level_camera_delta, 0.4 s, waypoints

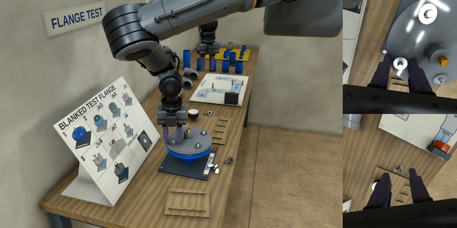R 161 423 1307, 0 100 0, 96 0 29, 35. L -10 521 823, 0 100 0, 100 0 -6, 35. Base. Camera 636, -1 45 89, 100 3 0

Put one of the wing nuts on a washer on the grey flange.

R505579453506480504495 L485464449500459500500 B500500500
